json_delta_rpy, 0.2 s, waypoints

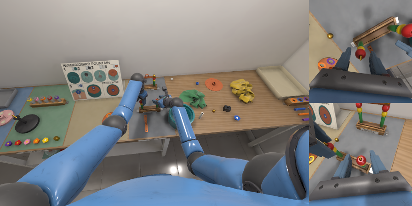R 640 -85 137, 65 40 -65, 53 -85 0, 50. L 639 33 130, 1 0 -100, -64 -76 0, 50. Base. Camera 102 -8 891, 56 -6 -83, -11 -99 0

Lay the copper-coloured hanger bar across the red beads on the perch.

{"right": {"position": {"x": -16.7, "y": -9.3, "z": 10.6}, "rotation": {"roll": 0.0, "pitch": 0.0, "yaw": 0.5}}, "left": {"position": {"x": -0.7, "y": 0.1, "z": 20.6}}, "base": {"forward": 0.1, "left": -0.1, "turn_left": 0.0}}
